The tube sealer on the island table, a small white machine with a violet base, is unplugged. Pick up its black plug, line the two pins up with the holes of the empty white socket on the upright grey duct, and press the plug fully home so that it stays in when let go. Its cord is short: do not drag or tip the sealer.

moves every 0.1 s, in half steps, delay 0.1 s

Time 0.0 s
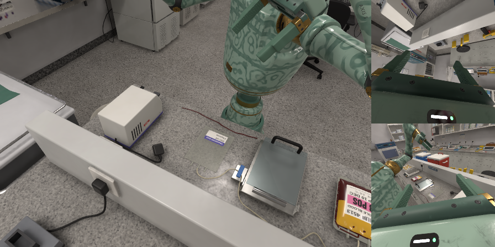C547 R481557472538511408409490461110e489606560 L531557358435573480527498404110e610570348

hold
L493514498504494501500
L482540496511484502500
L464570493520474502500
L451592493526466502493
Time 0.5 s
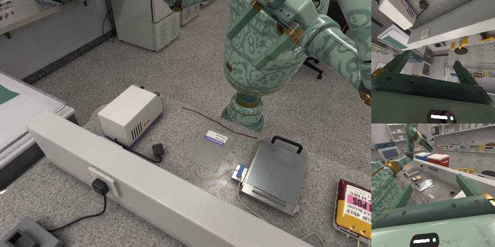C547 R481557472538511408409490461110e489606560 L528562357436574480534504406110e608573347

L444602498528460501500
R503498501 L442604503527458499492e474534498
L441604505525458498500e461530498
L439602508523458499492e453532499
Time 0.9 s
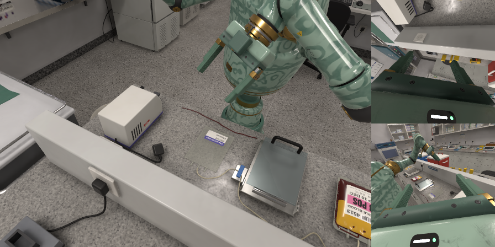C547 R481557472538511408409490461110e489606560 L516584357442578477560521423095e603583347

L438602511520458497500e444536502
L439602514520456495491e434534505
L441604518519454494500e429524507
L441602518516452492492e425518509
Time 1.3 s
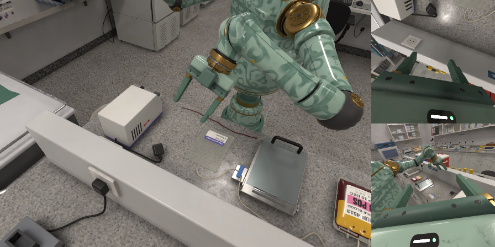C547 R481557472538511408409490461110e489605560 L503607360453584473581529450078e591590347

L443600519514450491500e420504513
L444600523513446489500e414490514
L450596526511444488500e405486524
L454596526507440485500e400492534
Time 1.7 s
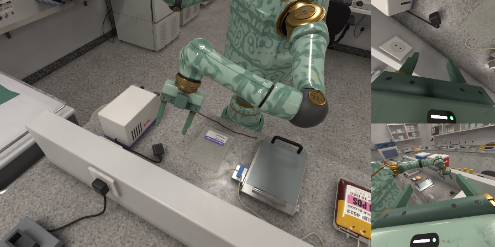C547 R481557472538511408409490461110e489606560 L490629364471590467596526487070e573591350

L462586526503440484500e403502544
L474572522499444485500e412504547
L483554518497454486500e428500543
L493536515496466489500e448494534
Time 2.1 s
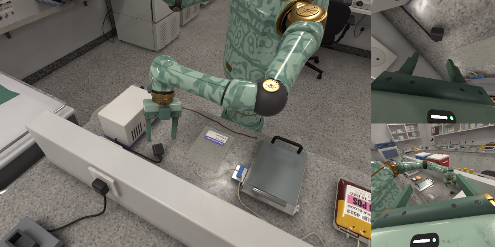C547 R480557472538511408409490461110e489606560 L483646369497592461595515529070e553591359

L497524510498480494500e467494522
L496516508499492498500e485498511
L499510504e493500504
hold
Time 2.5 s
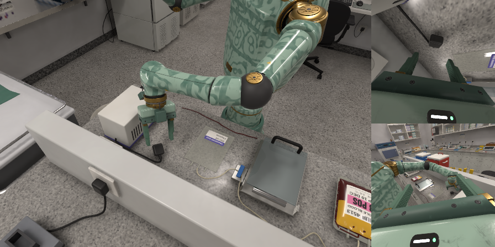C547 R481557472538511408409490461110e489606560 L482651371506592460591512541070e545591364

hold
hold
L500498500
hold
L500498500
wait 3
L498512501
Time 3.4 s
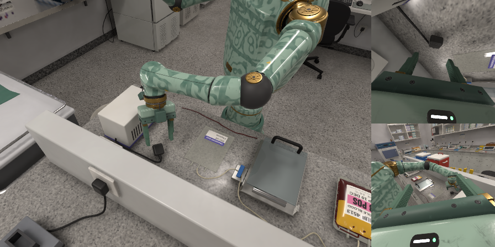C547 R481557472538511408409490461110e489606560 L482651371506592460591512540070e544590364

L496528501500500500494e494502506
L496542501e487502511
L496550499498500501495e489504510
L496546499e489506510
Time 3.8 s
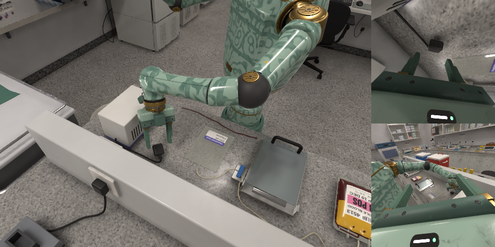C547 R481557472538511408409490461110e489606560 L481657371506591460591512540064e543591366

L496536499501500502495e491504510
L497522499e494498506
L500512500e495498504
hold
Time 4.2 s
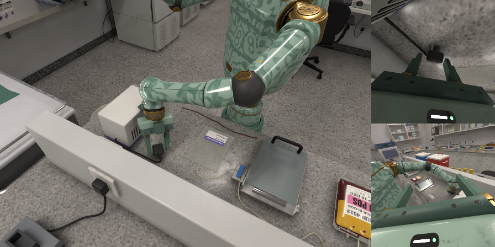C547 R481557472538511408409490461110e489605560 L480665371506591460591512540054e541592368

hold
L500498500500500500460
L500498500500500500460
L501498502500500500490
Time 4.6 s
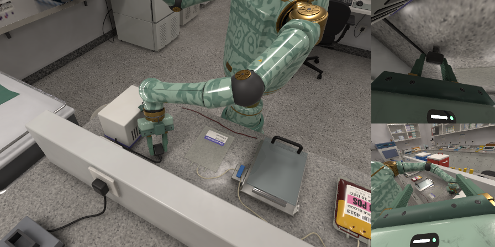C547 R481557472538511408409490461110e489606560 L480666370506591460591512540035e540592368

L503500501500500500490
L502500499500500500490
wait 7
L503500501
hold
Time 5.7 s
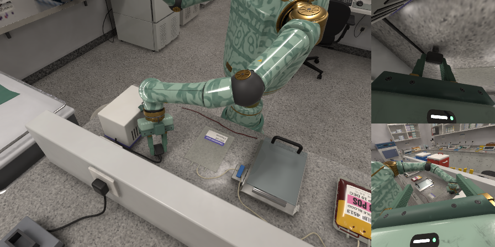C547 R481557472538511408409490461110e489606560 L480666370506591460591512540035e540592368

hold
hold
L498480501499510498500
L496460499500522494500
L489452498501544485500
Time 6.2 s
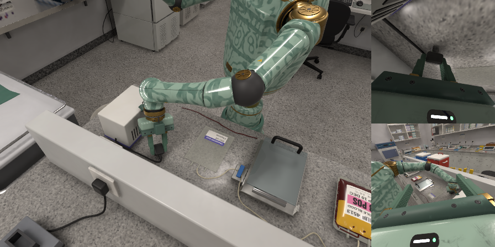C547 R480557472538511408409490461110e489606560 L480664371505591460592512538035e541591367

L485456499500566477500
L480462498500578475500
L478466499498580475500
L477466500497582473500
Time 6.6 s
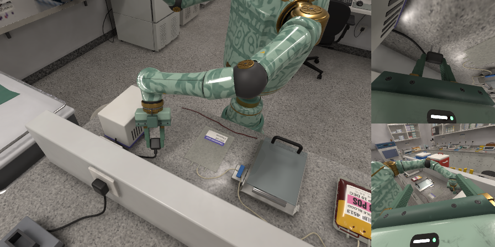C547 R481557472538511408409490461110e489606560 L477656370502591458600496496035e540583367

L475468502497582472500
L475472500497580472500
L474476498495580472500
L477478500492578471500
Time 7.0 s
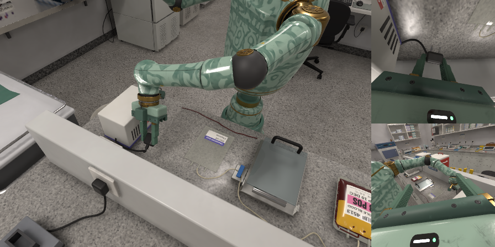C547 R481557472538511408409490461110e489606560 L473649369497589455577474442035e538577368

L477480500492578471500
L474482498492576471500
L476484498490576470500
L478486497488576470500
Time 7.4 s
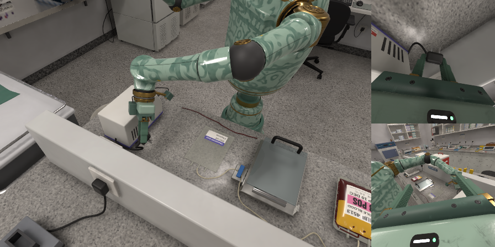C547 R481557472538511408409490461110e489606560 L467646368491588453526457414035e536572370

L480490498487576468500
L478490499487576467500
L480492496487576467500
L481492494485576467500
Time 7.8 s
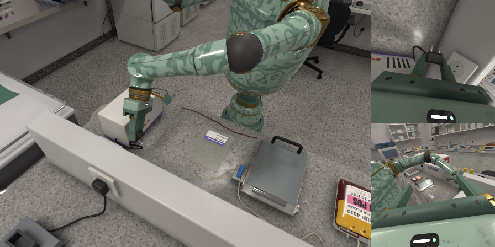C547 R481557472538511408409490461110e489606560 L463643367486586451465449421035e534569373

L484496495483574468500
L484498495482574466500
L485498494482572466500
L487498494480572465500
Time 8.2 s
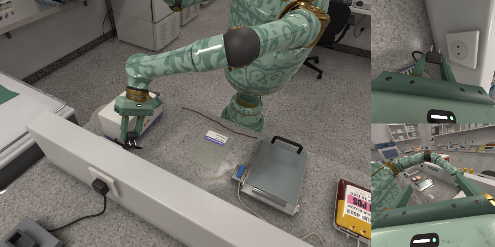C547 R481557472538511408409490461110e489606560 L458643366480584450419457461035e532566374

L491500492478572465500e500500500
L493500492478566467500e501504497
L495500491481558470500
L496500493483550476500
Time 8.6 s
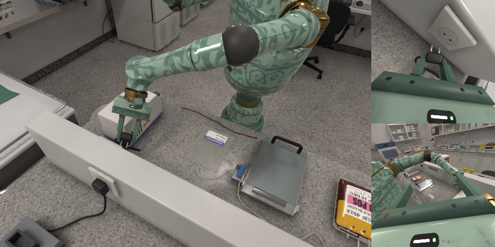C547 R481557472538511408409490461110e489606560 L456643364475582448403479513035e532566375

L498500494485538482500e501508496
L501500496489528485500
L501500496492520488500
L499500496
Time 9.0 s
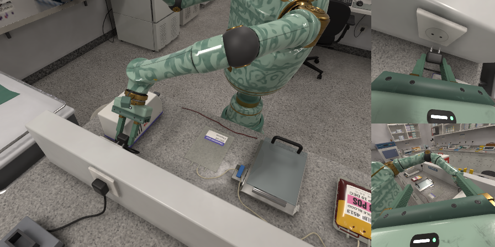C547 R481557472538511408409490461110e489606560 L455643363472581448410497543035e533567374

L499500498
L502500499500500500500
hold
hold
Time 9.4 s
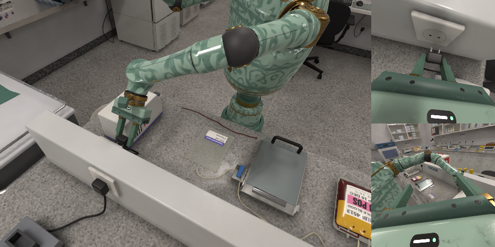C547 R480557472538511408409490461110e489606560 L455644362472580448412500547035e532567374

hold
hold
L503494497
L504490494
L504488494
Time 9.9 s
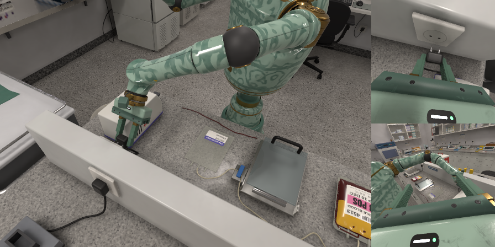C547 R480557472538511408409490461110e489606560 L455643362472580448412500547035e533567374

L504490494
L504490492499502498500
L504490492
L504492492
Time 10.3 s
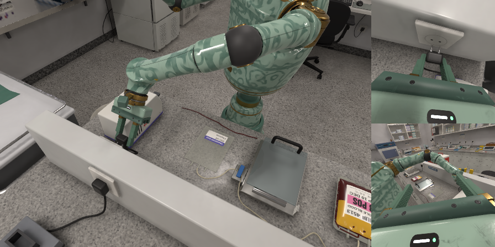C547 R480557472538511408409490461110e489606560 L455641360472581448412500548035e534565373

L501494491
L499494490
L497496491
L497498491
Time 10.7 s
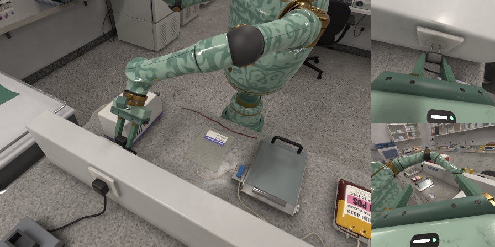C547 R480557472538511408409490461110e489606560 L455640358472581448412500548035e534565373

L497498491
L496498489
L496500489
L495500487
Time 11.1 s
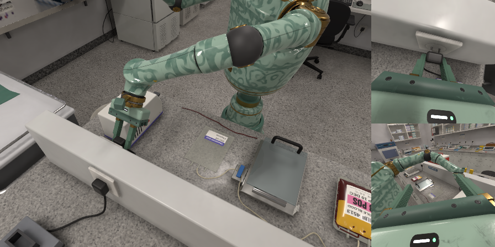C547 R481557472538511408409490461110e489606560 L454640357472581448412501548035e534566373

L492500484
R499500498 L492500482
R499500498 L492500482
L494500481
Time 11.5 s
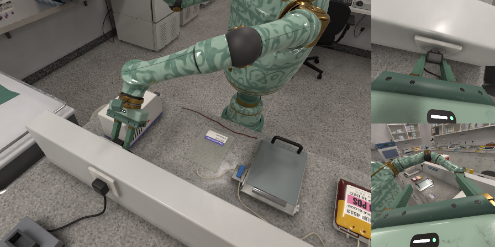C547 R481557472538511408409490461110e489606560 L453640355473581448412501548035e533566373

L490500478
L489502474
L488502470
L485502469
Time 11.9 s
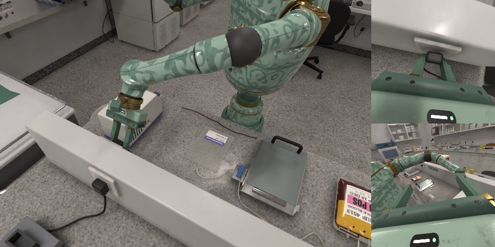C547 R481557473538511408409489461110e489606560 L453640355473581448412502548035e533567374

L484502465
L485502467
L483502463
L496506493500500500500
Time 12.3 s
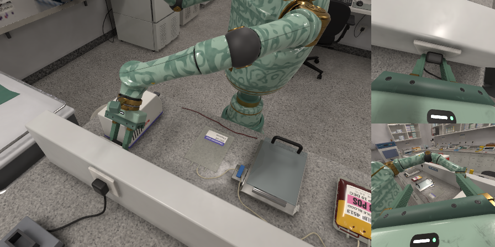C547 R482557473538511408409489461110e489606560 L452640354473581448412501548035e533568374

L497504492498500501500
hold
hold
R500500500 L497502491
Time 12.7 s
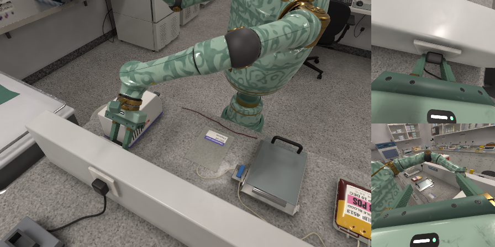C547 R481557472538511408409490460110e489606560 L452640354473581448412501548035e533567374

R499500496
hold
L500500494499500503500
L504500499
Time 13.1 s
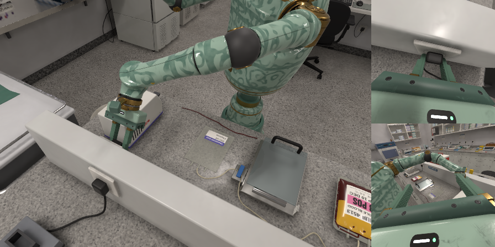C547 R481557472538511408409490461110e489606560 L452640354473581448412501548035e533567374

L504500501
L505498502
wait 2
L503498501
hold
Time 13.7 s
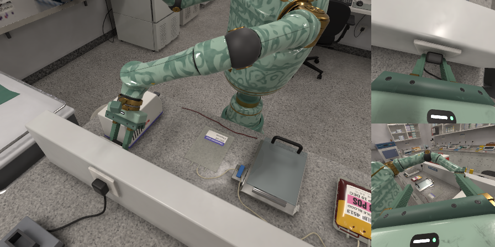C547 R480557472538511408409490461110e489606560 L452640354472580448412501548035e533567373

hold
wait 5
L503498501500500500519
hold
hold
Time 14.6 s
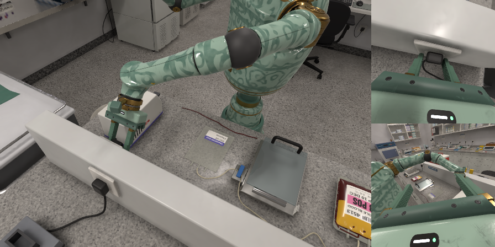C547 R480557472538511408409490461110e489606560 L453640354472580448412501548054e533567373

hold
L500500500500500500521
L504490507
L511478515501500502500
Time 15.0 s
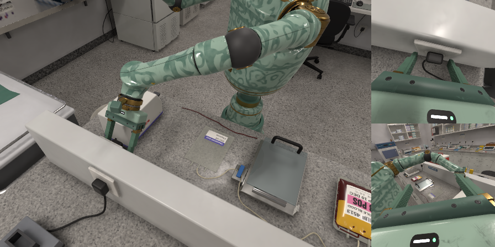C547 R480557472538511408409490461110e489606560 L453640354472581448412501548075e533567373

L517458526
L521440537
L523430543
L521430544
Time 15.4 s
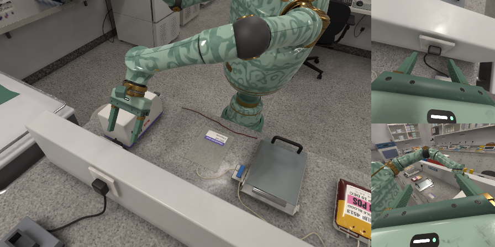C547 R480557472538511408409490461110e489606560 L456630360471580448412500548075e536560372

L520436540
L517444532
L515456525
L510470518
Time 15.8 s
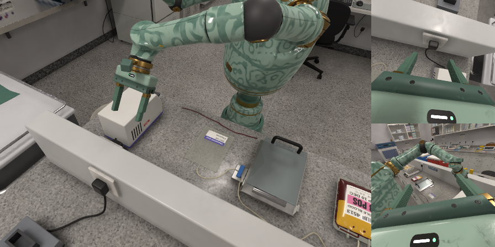C547 R480557472538511408409490461110e489606560 L460617368471580447412500548075e539550372

L505482509
hold
L501498502
hold
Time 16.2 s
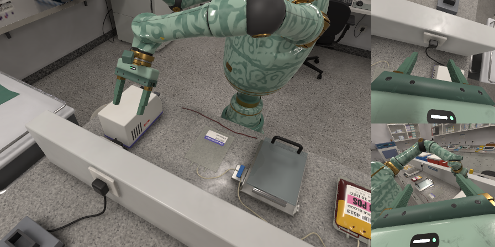C547 R480557472538511408409490461110e489606560 L461614370472580447412500547075e540547373

hold
hold
hold
hold
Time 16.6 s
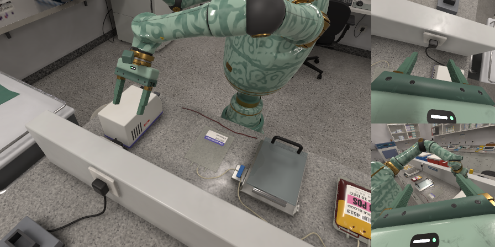C547 R480557472538511408409490461110e489606560 L461614370472580447412500547075e540547373

hold
hold
hold
hold
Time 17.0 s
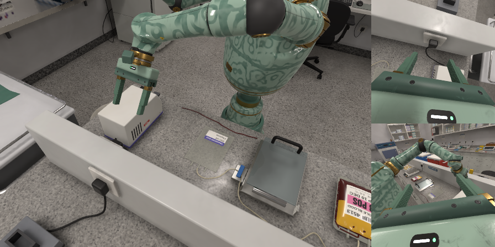C547 R480557472538511408409490461110e489606560 L461614370472580447412500547075e540547373

done
